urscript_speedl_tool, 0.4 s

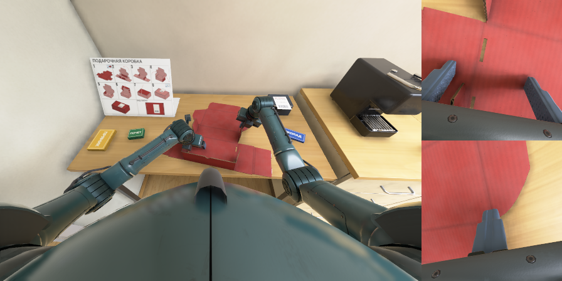R 163 528 514, -16 92 36, 94 26 -23, 0. L -83 554 409, 9 92 38, 97 0 -24, 96. Base. Head 0 52. Camera 1372, 0 79 62, 100 0 0

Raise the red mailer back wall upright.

speedl(in_tool([-0.026, -0.010, -0.047, 0.03, 0.05, -0.12]), a=5) # right
rq_move(255) # right
speedl(in_tool([-0.001, 0.003, 0.005, 0.03, 0.01, 0.02]), a=5) # left
rq_move(33) # left
set_base([0.000, 0.000, 0.000])
set_head([0.00, 0.00])
